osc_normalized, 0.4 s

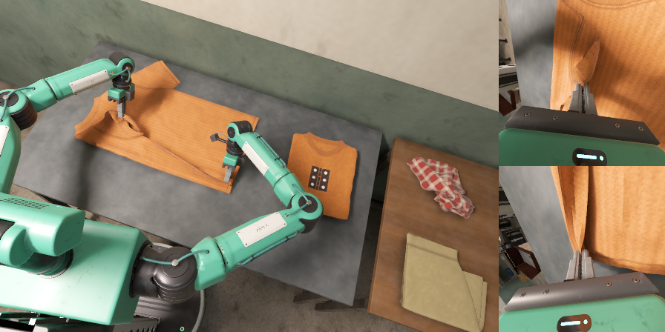R 481 -307 40, -54 9 -84, 82 -13 -55, 4. L 654 156 80, -49 8 -87, 86 -15 -49, 3. Base. Camera 8 -374 1175, 43 -1 -90, 16 -98 8

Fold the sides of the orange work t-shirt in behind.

[0.038, -0.009, -0.045, 0.004, 0.058, 0.000, 0.98, 0.117, -0.023, -0.164, 0.014, 0.042, 0.007, 0.97, 0.000, 0.000, 0.000]
